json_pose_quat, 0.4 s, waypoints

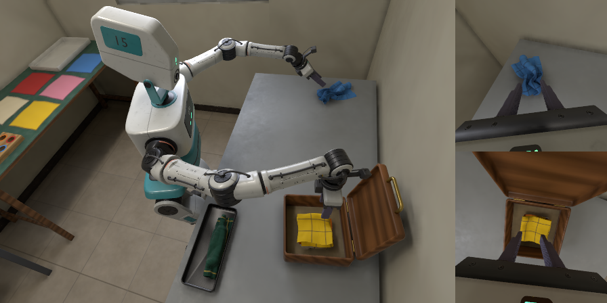R 595 -391 186, 0 0 -100, -16 -99 0, 49. L 770 349 123, 64 9 -76, 13 -99 0, 49. Base. Camera 380 -800 1052, -9 63 -77, 99 -3 -15
{"right": {"position": [0.595, -0.391, 0.186], "rotation": [0.001, -0.997, 0.082, -0.001], "gripper": 0.049}, "left": {"position": [0.770, 0.349, 0.123], "rotation": [0.023, -0.937, -0.062, -0.343], "gripper": 0.049}, "base": [0.000, 0.000, 0.000]}

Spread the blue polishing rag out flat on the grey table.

{"right": {"position": [0.565, -0.318, 0.202], "rotation": [-0.001, -0.999, -0.044, -0.003]}, "left": {"position": [0.764, 0.338, 0.111], "rotation": [0.087, -0.929, 0.109, -0.344]}}
